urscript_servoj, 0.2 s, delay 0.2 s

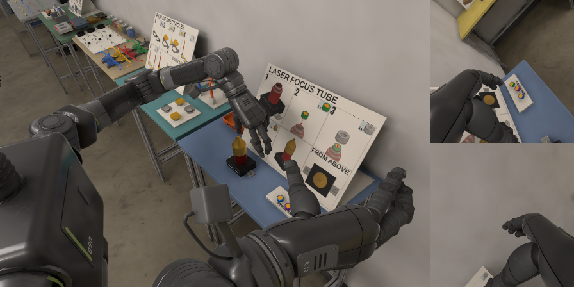R joints 63 61 -22 131 -129 67 -58, 470 -212 472, 59 79 -18, 80 -59 6, 96, tips 15 -12 123, 21 106 124, 4 106 125, -13 107 122, -28 104 102. L joints 75 49 -58 98 96 -77 -30, 484 177 201, 7 3 -100, -28 96 1, 96, tips 15 12 123, 24 -105 124, 6 -106 125, -10 -40 66, -21 -39 59. Torso joints 324. Base. Camera 297 -415 756, 11 74 -66, 95 -27 -14
servoj([1.0959, 1.0732, -0.3774, 2.2789, -2.2518, 1.1702, -1.0111]) # right
rq_move(0) # right
set_thumb([0.015, -0.012, 0.123]) # right
set_index([0.021, 0.106, 0.124]) # right
set_middle([0.004, 0.106, 0.125]) # right
set_ring([-0.013, 0.107, 0.122]) # right
set_little([-0.028, 0.104, 0.102]) # right
servoj([1.3112, 0.8566, -1.0080, 1.7065, 1.6755, -1.3431, -0.5239]) # left
rq_move(0) # left
set_thumb([0.015, 0.012, 0.123]) # left
set_index([0.024, -0.105, 0.124]) # left
set_middle([0.006, -0.106, 0.125]) # left
set_ring([-0.010, -0.040, 0.066]) # left
set_little([-0.021, -0.039, 0.059]) # left
set_torso([0.324])
set_base([0.000, 0.000, 0.0000])

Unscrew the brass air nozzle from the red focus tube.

servoj([1.0951, 1.0730, -0.3776, 2.2785, -2.2520, 1.1696, -1.0112]) # right
servoj([1.4648, 0.9859, -1.2803, 1.5788, 1.9654, -1.3537, -0.8880]) # left
set_base([0.000, 0.000, -0.0005])
